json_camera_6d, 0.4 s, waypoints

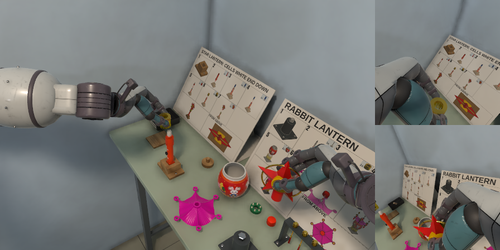R 217 115 668, -63 36 69, 46 -54 70, 28, tips 21 32 153, 30 80 155, 6 80 154. L -75 -26 917, 69 51 51, 13 61 -78, 18, tips 21 -30 153, 23 -83 155, 9 -55 78. Base. Camera 770, 0 -79 -61
{"right": {"position": [0.217, 0.115, 0.668], "rotation": [-0.625, -0.761, -0.176, 0.462, -0.542, 0.702], "gripper": 0.028, "thumb": [0.021, 0.032, 0.153], "index": [0.030, 0.080, 0.155], "middle": [0.006, 0.080, 0.154]}, "left": {"position": [-0.075, -0.026, 0.917], "rotation": [0.713, -0.608, -0.349, 0.134, 0.607, -0.783], "gripper": 0.018, "thumb": [0.021, -0.030, 0.153], "index": [0.023, -0.083, 0.155], "middle": [0.009, -0.055, 0.078]}, "base": [0.000, 0.000, 0.000]}

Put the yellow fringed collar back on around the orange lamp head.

{"right": {"position": [0.216, 0.113, 0.667], "rotation": [-0.625, -0.760, -0.177, 0.462, -0.543, 0.701], "gripper": 0.013, "thumb": [0.024, 0.056, 0.147], "index": [0.029, 0.065, 0.150], "middle": [0.006, 0.073, 0.152]}, "left": {"position": [-0.066, 0.005, 0.935], "rotation": [0.710, -0.610, -0.352, 0.134, 0.608, -0.783], "gripper": 0.003, "thumb": [0.022, -0.040, 0.151], "index": [0.024, -0.074, 0.153], "middle": [0.009, -0.056, 0.078]}, "base": [0.000, 0.000, 0.000]}
